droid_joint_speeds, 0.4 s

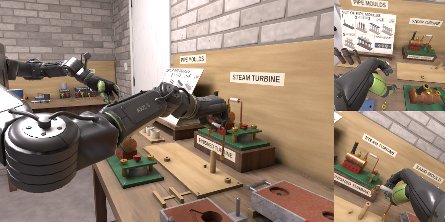R joints 54 49 -52 93 26 -36 54, 669 -245 1025, 56 21 -80, 82 1 57, 9, tips 15 35 123, 24 59 125, 6 58 125, -10 40 59, -21 40 53. L joints 78 75 -77 134 51 -55 106, 456 188 1055, 22 -60 -77, -93 -36 1, 35, tips 15 -22 125, 24 -72 125, 6 -72 125, -10 -40 66, -21 -39 60. Torso joints 440. Camera 252 -819 1196, 40 90 -18, 91 -41 -1

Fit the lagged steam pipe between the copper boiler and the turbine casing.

[-0.19, 0.03, 0.09, 0.82, -0.39, -0.66, 0.41, 1.00, 0.000, 0.000, 0.000, 0.000, 0.000, 0.000, 0.000, 0.000, 0.000, -0.002, 0.004, -0.003, -0.001, 0.002, -0.003, 0.00, 0.00, 0.00, 0.00, 0.00, 0.00, 0.00, 0.64, 0.000, 0.000, 0.000, 0.000, 0.000, 0.000, 0.000, 0.000, 0.000, 0.000, 0.000, 0.000, 0.000, 0.000, 0.000, 0.001]
